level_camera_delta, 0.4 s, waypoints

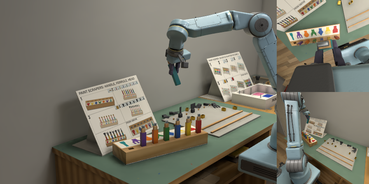R 146 332 1598, -9 94 33, 82 -12 56, 21. Base. Camera 1526, 0 26 97, 100 0 0

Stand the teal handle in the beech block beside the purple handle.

R396514398518502519479 B500500500
